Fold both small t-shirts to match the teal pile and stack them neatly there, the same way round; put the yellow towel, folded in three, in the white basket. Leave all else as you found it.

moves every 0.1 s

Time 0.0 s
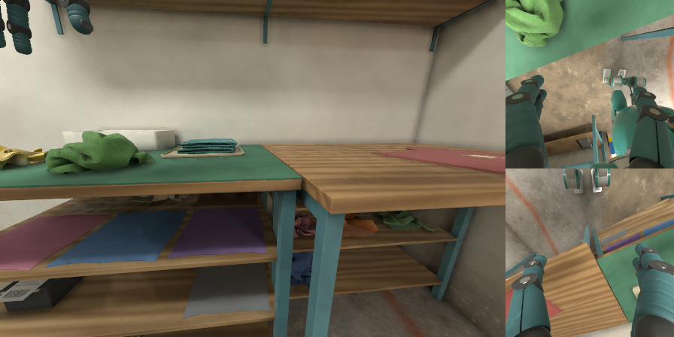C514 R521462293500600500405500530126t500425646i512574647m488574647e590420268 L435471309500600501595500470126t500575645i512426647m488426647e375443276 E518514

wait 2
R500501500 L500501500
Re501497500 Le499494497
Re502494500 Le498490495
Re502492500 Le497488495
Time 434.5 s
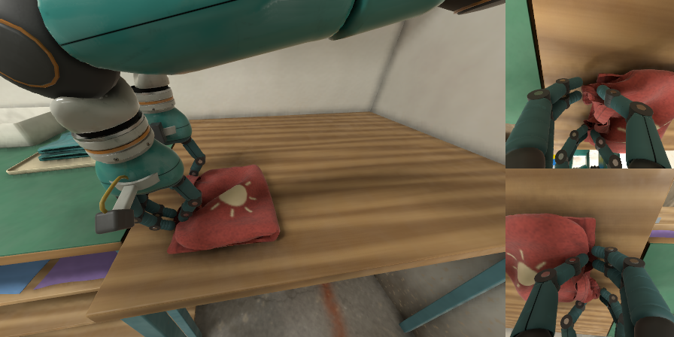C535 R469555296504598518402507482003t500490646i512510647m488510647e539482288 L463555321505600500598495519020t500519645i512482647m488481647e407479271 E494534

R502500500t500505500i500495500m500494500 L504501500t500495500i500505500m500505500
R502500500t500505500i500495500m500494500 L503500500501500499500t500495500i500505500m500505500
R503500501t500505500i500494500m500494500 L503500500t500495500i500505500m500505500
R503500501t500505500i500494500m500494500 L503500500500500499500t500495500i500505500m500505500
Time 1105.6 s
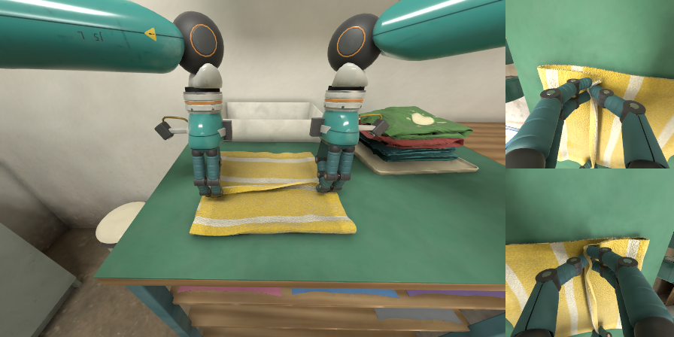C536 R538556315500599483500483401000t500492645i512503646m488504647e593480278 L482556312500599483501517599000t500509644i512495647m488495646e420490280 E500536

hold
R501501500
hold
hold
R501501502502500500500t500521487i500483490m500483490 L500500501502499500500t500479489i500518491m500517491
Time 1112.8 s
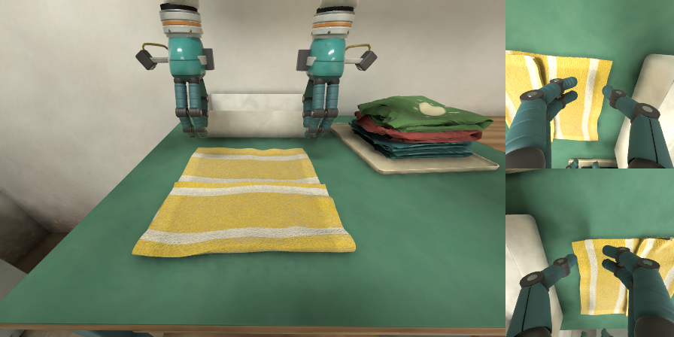C536 R531533336500600499500499400037t500473645i512526646m488526647e589468288 L473533336500600498500502600036t500527645i512474646m488474646e415476288 E500536

R492511515497500500500 L491511518497500500500
R494512514496500500500 L493512516497500500500
R496513512497500500500 L496513514497500500500
R498514511498500500500 L498514512497500500500
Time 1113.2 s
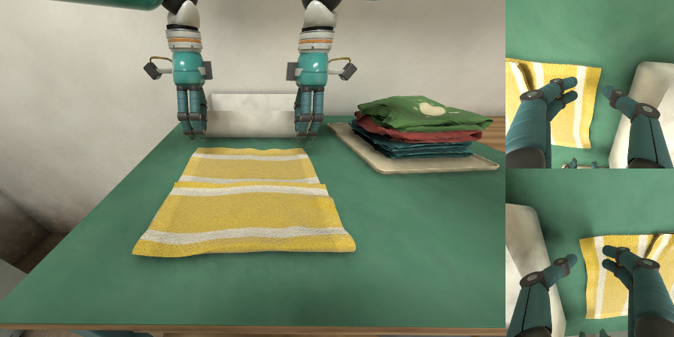C536 R529538342500600494500494400037t500473645i512526646m488526647e580471291 L471538342501600493500507600036t500527645i512474646m488474646e420477290 E500536

R499516508 L499516509
R500516506499500500500 L500516506
R500514504 L500514503
R500510502 L500510502
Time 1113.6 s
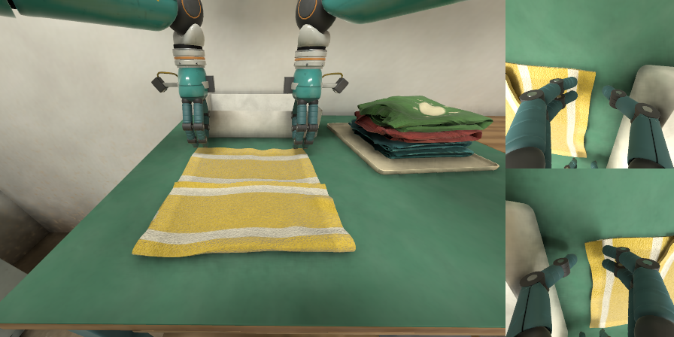C536 R529544344500600492500492400037t500473645i512526646m488526647e576475291 L470544344500600492500508600036t500527645i512474646m488474646e424480290 E500536

R500505501 L500505501
L500502501
R500501500
hold
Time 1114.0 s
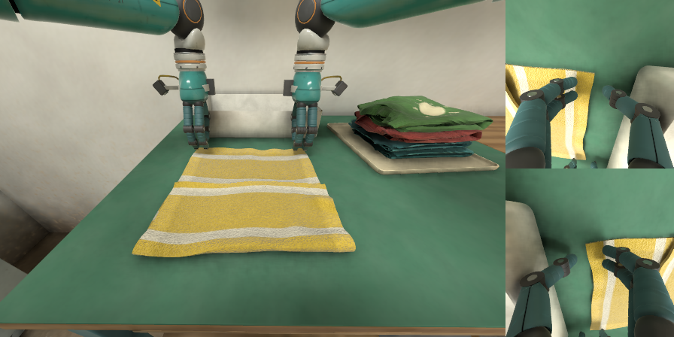C536 R529545344500600492500492400037t500473645i512526646m488526647e575476291 L470545345500600492500508600036t500527645i512474646m488474646e424481290 E500536

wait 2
R500501500
L500502499
R499503500 L500503499
R499504500 L500504499
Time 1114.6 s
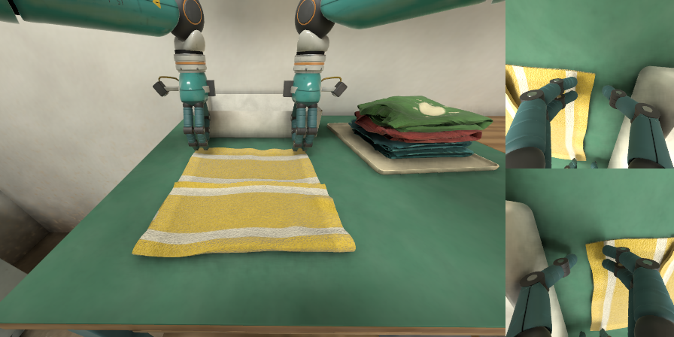C536 R529546344500600492500492400037t500473645i512526646m488526647e575476291 L470546344500600492500508600036t500527645i512474646m488474646e424481290 E500536

R500505500 L501505499
R500506499 L501506499
R499506499 L500506499
R499504500 L500505499
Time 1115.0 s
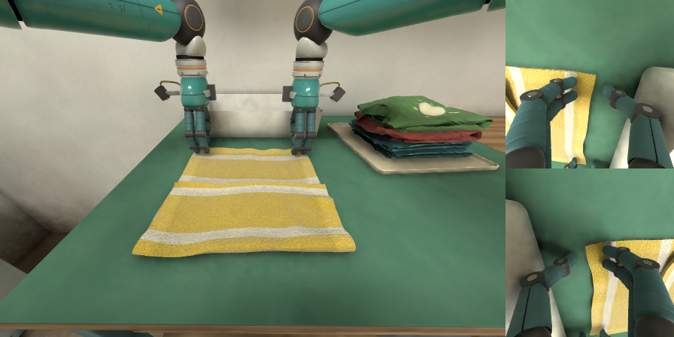C536 R528548344500600492500492400036t500473645i512526646m488526647e575477291 L471548344500600493500507600036t500527645i512474646m488474646e424482290 E500536

R499503500 L500503499
L500502500
L500502500
hold
hold
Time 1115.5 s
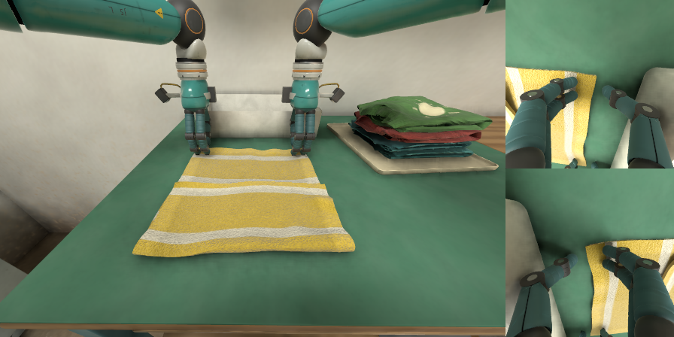C536 R528548344500600493500493400036t500473645i512526646m488526647e575478291 L471549344500600493500507600036t500527645i512474646m488474646e424483290 E500536

R499502498t500504500i500495500m500494499 L500502499499499500500t500496500i500505500m500504500
R499502497499500500500 L500502497
R500502496498500500500i500495500m500495500 L500502496498500500500m500504500
R500502495497500500500t500505500i500495500m500495500 L500502495497500500500t500495500i500505500m500505500
